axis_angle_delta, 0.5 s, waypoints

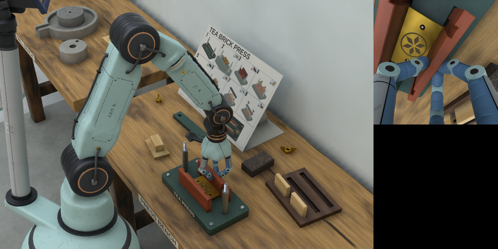R 295 -205 882, -1 -1 -100, 91 -41 0, 10, tips 0 -19 147, 7 7 144, -7 7 143. Base. Camera -746 -792 2060, 64 43 -63, 55 -84 -1

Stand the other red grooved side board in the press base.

position: 0.3 -1.2 4.4; rotation: -0.54 -0.83 -0.12 3.9; gripper: 3.4; thumb: 0.0 -0.6 0.0; index: 1.4 0.6 0.2; middle: -1.4 0.5 0.3
base: 0.0 0.0 0.0
